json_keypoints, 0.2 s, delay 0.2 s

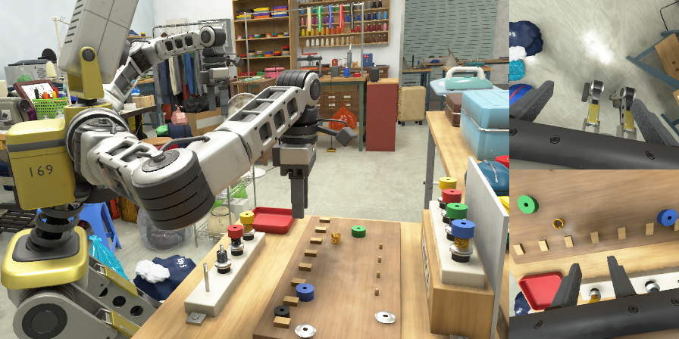R 362 -388 102, -1 1 -100, -60 -80 0, 38. L 404 199 212, 0 0 -100, 0 -100 0, 110. Base. Camera 32 -1014 377, 35 89 -27, 92 -38 -6
{"right": {"points": [363.0, -388.6, 222.5, 379.2, -364.6, 102.4, 344.6, -411.0, 102.5]}, "left": {"points": [403.6, 199.0, 332.0, 403.7, 133.9, 212.1, 403.6, 263.9, 212.0]}, "base": [0.0, 0.0, 0.000]}

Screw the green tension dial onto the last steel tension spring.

{"right": {"points": [456.4, -379.4, 210.8, 473.3, -355.7, 90.8, 440.4, -403.3, 90.7]}, "left": {"points": [403.7, 199.1, 332.0, 403.7, 134.0, 212.1, 403.6, 264.0, 211.9]}}
